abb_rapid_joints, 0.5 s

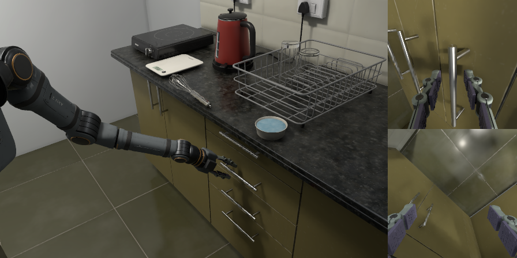R joints 51 0 56 0 -107 0, 641 -216 252, 0 0 -100, 0 100 0, 106. L joints 7 30 57 0 -22 -42, 558 562 39, 66 41 -63, 45 46 77, 38. Torso joints 617. Camera 665 -418 837, -19 83 -53, 98 19 -7
T_ROB_R: MoveAbsJ [51.5,0.0,55.9,0.0,-107.3,0.0], vmax, fine, tool0;
T_ROB_R: g_MoveTo 106.0;
T_ROB_L: MoveAbsJ [7.2,30.3,56.8,0.4,-21.5,-41.9], vmax, fine, tool0;
T_ROB_L: g_MoveTo 37.6;
Set_torso [617.2];

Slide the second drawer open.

T_ROB_L: MoveAbsJ [9.0,29.9,54.2,1.3,-20.5,-43.6], vmax, fine, tool0;
T_ROB_L: g_MoveTo 0.0;
